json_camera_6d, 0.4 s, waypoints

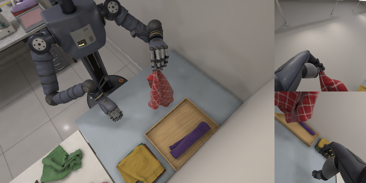R -122 124 952, 26 60 75, 69 43 -58, 60, tips 15 9 125, 21 84 125, 4 84 126, -13 84 121, -28 87 110. L 76 -100 691, 7 99 11, 5 -11 99, 0, tips 14 -54 120, 22 -48 125, 2 -47 125, -13 -47 122, -28 -49 110. Base. Camera 1835, -8 -48 -88
{"right": {"position": [-0.122, 0.124, 0.952], "rotation": [0.675, -0.671, 0.305, 0.689, 0.428, -0.584], "gripper": 0.060, "thumb": [0.015, 0.009, 0.125], "index": [0.021, 0.084, 0.125], "middle": [0.004, 0.084, 0.126], "ring": [-0.013, 0.084, 0.121], "little": [-0.028, 0.087, 0.110]}, "left": {"position": [0.076, -0.100, 0.691], "rotation": [-0.997, 0.060, 0.055, 0.048, -0.114, 0.992], "gripper": 0.000, "thumb": [0.014, -0.054, 0.120], "index": [0.022, -0.048, 0.125], "middle": [0.002, -0.047, 0.125], "ring": [-0.013, -0.047, 0.122], "little": [-0.028, -0.049, 0.110]}, "base": [0.000, 0.000, 0.000]}

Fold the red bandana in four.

{"right": {"position": [-0.123, 0.123, 0.952], "rotation": [0.675, -0.671, 0.305, 0.689, 0.428, -0.585], "gripper": 0.060, "thumb": [0.015, 0.009, 0.125], "index": [0.021, 0.084, 0.125], "middle": [0.004, 0.084, 0.126], "ring": [-0.013, 0.085, 0.121], "little": [-0.028, 0.086, 0.110]}, "left": {"position": [0.075, -0.101, 0.691], "rotation": [-0.997, 0.060, 0.056, 0.049, -0.114, 0.992], "gripper": 0.000, "thumb": [0.019, -0.077, 0.105], "index": [0.019, -0.030, 0.116], "middle": [0.005, -0.037, 0.119], "ring": [-0.013, -0.047, 0.122], "little": [-0.028, -0.049, 0.110]}, "base": [0.000, 0.000, 0.000]}
